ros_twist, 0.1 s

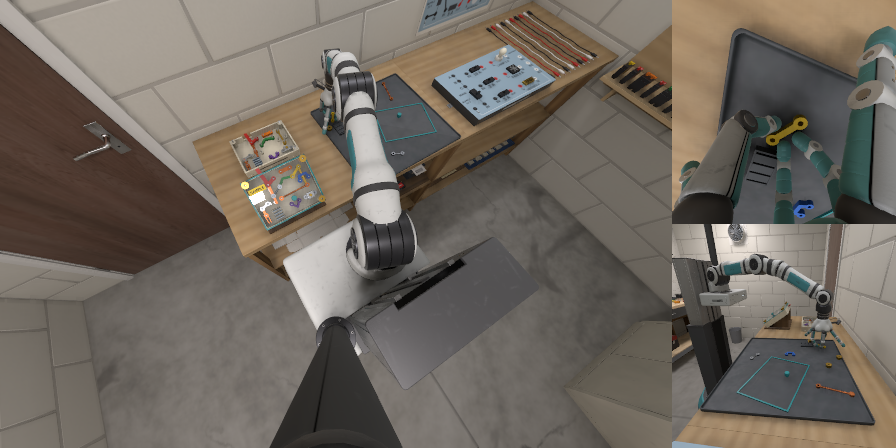R 736 -271 20, 0 0 -100, -53 -85 0, 21, tips 0 -19 147, 112 -36 130, 11 15 147, -11 15 147, -113 -37 129. Base. Camera -9 157 825, 31 -19 -93, -51 -86 0

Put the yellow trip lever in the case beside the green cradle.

twist: {linear: {x: 0.002, y: 0.003, z: -0.007}, angular: {x: 0.00, y: 0.00, z: -0.09}}
gripper: {position: 0.022}
thumb: {thumb_x: 0.000, thumb_y: 0.000, thumb_z: 0.000}
index: {index_x: 0.000, index_y: 0.000, index_z: 0.000}
middle: {middle_x: 0.000, middle_y: 0.000, middle_z: 0.000}
ring: {ring_x: 0.001, ring_y: 0.011, ring_z: -0.001}
little: {little_x: 0.000, little_y: 0.000, little_z: 0.000}
cmd_vel: {linear: {x: 0.000, y: 0.000}, angular: {z: 0.00}}
